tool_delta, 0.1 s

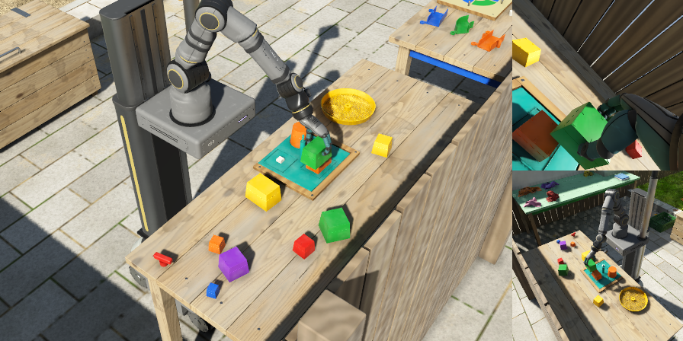R 171 1202 1361, 0 100 -1, 76 0 -65, 48, tips 12 8 104, 18 69 105, 3 69 105. Base. Camera 1335, -1 69 72, 100 2 0

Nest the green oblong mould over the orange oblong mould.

R546479506500500496485t500514499i500492499m500494499
